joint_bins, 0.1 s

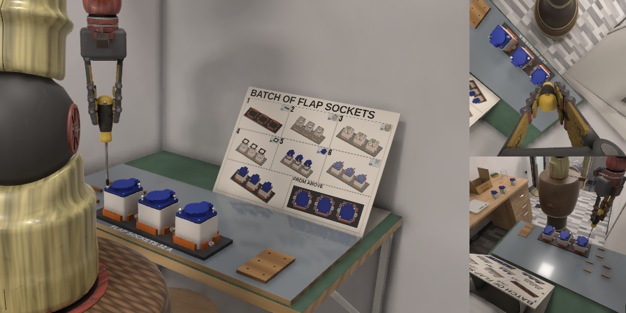R joints -39 17 25 84 0 54 -10, 506 383 255, 0 0 -100, -75 66 0, 31. Torso joints 280. Camera -309 -507 559, 79 53 -31, 57 -82 5

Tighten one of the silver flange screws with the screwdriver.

128 128 128 128 128 128 87 42 128
